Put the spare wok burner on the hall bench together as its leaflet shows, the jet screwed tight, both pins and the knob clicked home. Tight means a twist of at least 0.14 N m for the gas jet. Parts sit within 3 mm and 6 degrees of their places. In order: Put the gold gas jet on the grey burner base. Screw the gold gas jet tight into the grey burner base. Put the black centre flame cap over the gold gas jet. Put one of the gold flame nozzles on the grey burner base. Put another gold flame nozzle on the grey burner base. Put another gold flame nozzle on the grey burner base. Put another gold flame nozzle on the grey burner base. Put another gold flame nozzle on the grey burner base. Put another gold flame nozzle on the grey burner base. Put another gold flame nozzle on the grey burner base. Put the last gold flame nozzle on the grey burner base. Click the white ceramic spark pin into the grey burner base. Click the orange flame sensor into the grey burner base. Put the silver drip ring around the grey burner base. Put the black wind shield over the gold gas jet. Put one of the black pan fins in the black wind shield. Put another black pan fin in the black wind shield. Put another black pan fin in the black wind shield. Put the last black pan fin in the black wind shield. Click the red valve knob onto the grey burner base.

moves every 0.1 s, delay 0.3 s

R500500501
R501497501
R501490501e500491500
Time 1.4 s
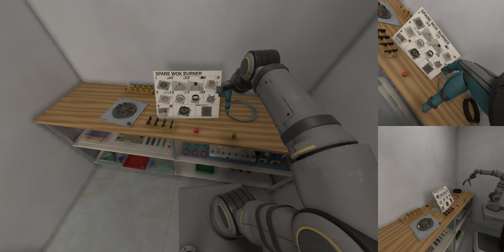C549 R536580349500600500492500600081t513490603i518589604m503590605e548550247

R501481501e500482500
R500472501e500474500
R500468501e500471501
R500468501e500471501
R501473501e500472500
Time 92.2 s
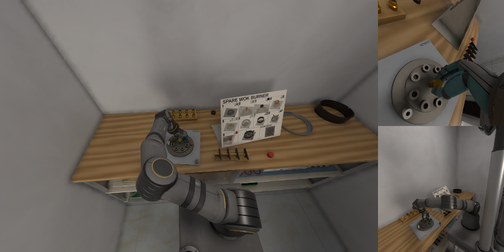C549 R489658356480598500598520499018t511524604i521554605m505553605e482586279

R501500500500523500500
Rt511525491
hold
Rt514525491
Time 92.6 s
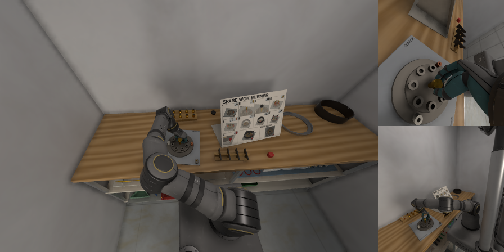C549 R489658356481598508591521464017t507524604i521553605m506553605e481590283

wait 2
Rt515532485i496486495m499484493
Rt515534483i496485494m499483492
R501500500500506501500t516534483
R501500501500514501500
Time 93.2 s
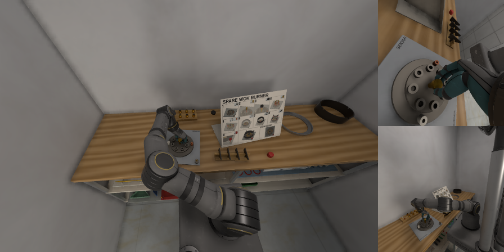C549 R489658356482598510587521455016t507524604i521552605m506553605e482590285

R501500502500522501500
R501500502500527500500t515535482m495483491
R501500502500523500500
R502500503500515500500
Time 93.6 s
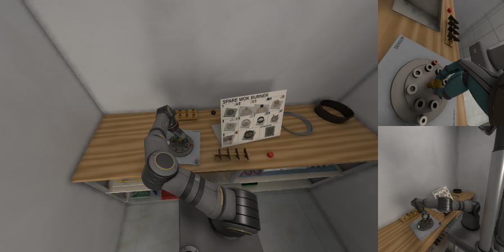C549 R489658356482598511584521451016t508524604i520553605m509552605e482590286

Rt517533482i497482492m500490495
hold
hold
hold
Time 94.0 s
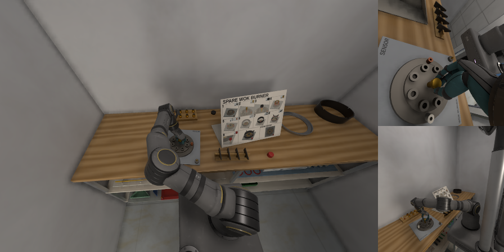C549 R488658356486598514570520432012t507526603i520554605m503548603e483591289

Rt514524490i500486495m500494497
Rt504507498i500496499m500498499
Rt500499500i500501500m500501500
Rt500499500i499501500m500502500
Rt502499500i499502500m500502500
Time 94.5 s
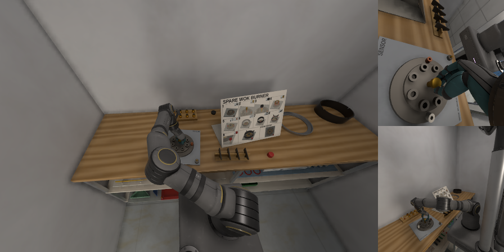C549 R488658356486598514569520430012t508527603i519555605m504547603e483591289

Rt502499500i500502500m500502500
Rt504495500i500506500m500507500
Rt506494501i501505500m501509501
Rt507495501i501503501m501510502
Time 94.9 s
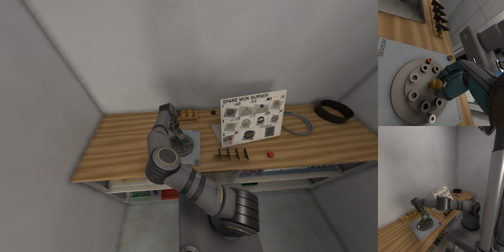C549 R489658356486598515568520430018t506523603i518557605m504551603e483591289

Rt504498501i502499501m501505502
Rt502501500i501498500m501501500
Rm501499500
Rt500501500
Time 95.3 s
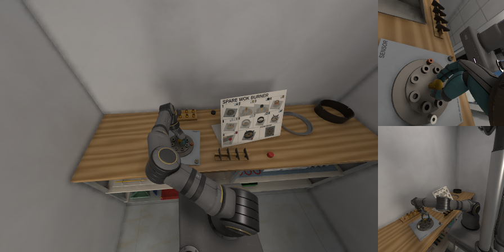C549 R489658356486598515568521430032t512517604i519562605m504561605e483591289

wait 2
R501499502500487501500
R502499503500474501500e496498489
R502499503500464501500
R502499502500460500500
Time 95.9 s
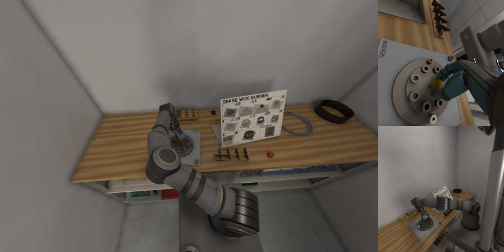C549 R489658356486598515569521430030t513518604i520560605m506560605e483591289

R501499502500459500500
R500500502500461500500
R500500501500472500500
R501500501500484500500
